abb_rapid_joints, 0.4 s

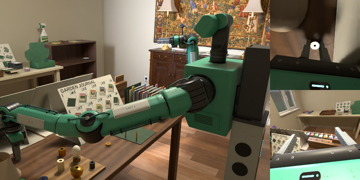R joints 47 40 13 135 -118 85 15, 518 -313 473, 91 41 -7, 42 -91 4, 110. L joints 66 43 -43 38 56 -93 -120, 706 619 17, -1 -1 -100, 96 -27 0, 24. Torso joints 530. Base. Camera -225 1114 612, 52 -80 -29, -83 -55 3
T_ROB_R: MoveAbsJ [46.8,40.3,12.5,134.5,-118.0,85.0,15.1], vmax, fine, tool0;
T_ROB_R: g_MoveTo 110.0;
T_ROB_L: MoveAbsJ [65.6,43.4,-42.7,37.7,56.4,-93.5,-119.6], vmax, fine, tool0;
T_ROB_L: g_MoveTo 24.4;
Set_torso [530.0];
Set_base [0.0,0.0,0.0];

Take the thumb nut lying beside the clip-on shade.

T_ROB_L: MoveAbsJ [66.1,43.6,-42.7,37.7,56.3,-94.1,-119.9], vmax, fine, tool0;
T_ROB_L: g_MoveTo 0.0;
